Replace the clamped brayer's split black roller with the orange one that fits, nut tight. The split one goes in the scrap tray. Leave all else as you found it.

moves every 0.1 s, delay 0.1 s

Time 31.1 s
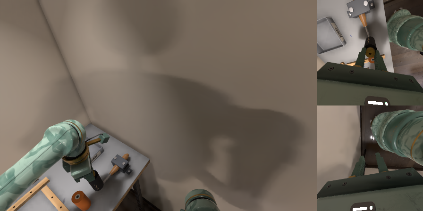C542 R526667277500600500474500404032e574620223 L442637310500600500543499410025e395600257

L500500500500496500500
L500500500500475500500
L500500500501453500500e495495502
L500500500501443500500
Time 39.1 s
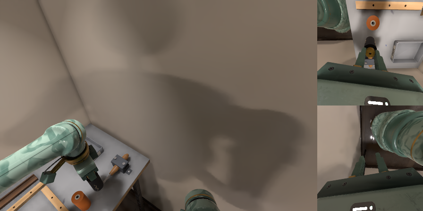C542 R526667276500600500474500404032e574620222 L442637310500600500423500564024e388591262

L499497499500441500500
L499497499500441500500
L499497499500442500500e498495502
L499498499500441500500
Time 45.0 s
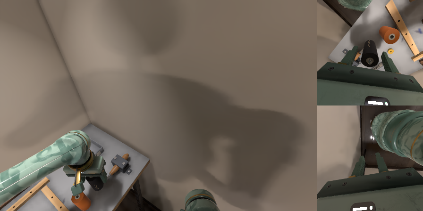C542 R526667276500600500474500404032e573620223 L442648310500600500400500499069e389593260

L500500500500499500460
L500500500500500500460
L500500499500500500460
L499499500500500501490
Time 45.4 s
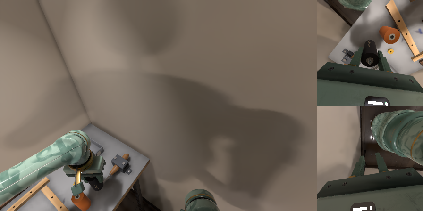C542 R526667277500600500474500404032e573620223 L442648310500600500400500499040e389593260

L499499500500500501490
L499499500500500500490
hold
hold
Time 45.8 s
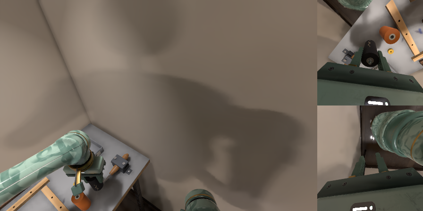C542 R526667277500600500474500404032e573620223 L442648310500600500400500499040e389593260

hold
hold
L500488499
L500476499
L500463500
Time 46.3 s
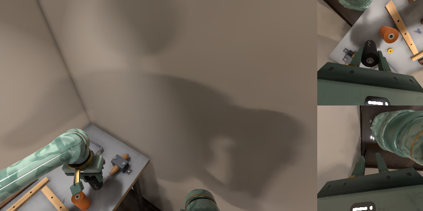C542 R526667276500600500474500404032e573620223 L442645310500600500400500499040e388592260

L500453500e492479514
L500446500
L499445501
L495450506
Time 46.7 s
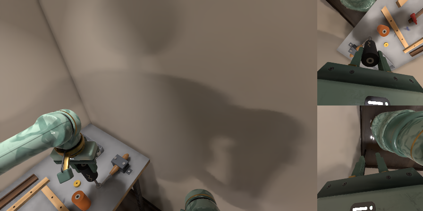C542 R526667277500600500474500404032e574620223 L442624310500600501400500499040e385583266

L489460513
L479483525e498491504
L471507535e504509499
L468521539e508516499
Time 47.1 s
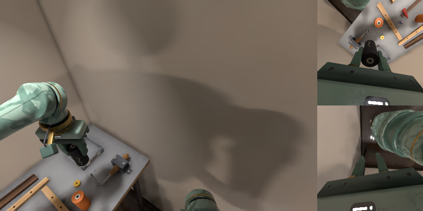C542 R526667277500600500474500404032e573620223 L435612318500600499400500499040e382572271

L468526538e511518500
L470529536
L471532534
L473535533
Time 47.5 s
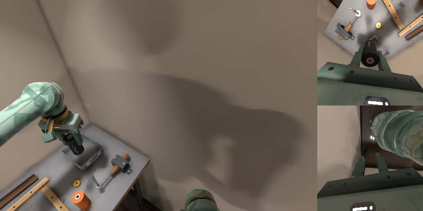C542 R526667277500600500474500404032e574620223 L421624335501600499400501499040e387580271

L475538530
L480538523
L485535516
L492522508
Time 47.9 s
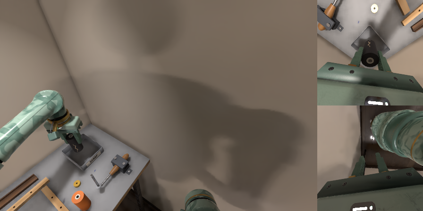C542 R526667276500600500474500404032e574620223 L412640346501600499400501498040e395585275

L498508502501500501500
hold
hold
L500515500
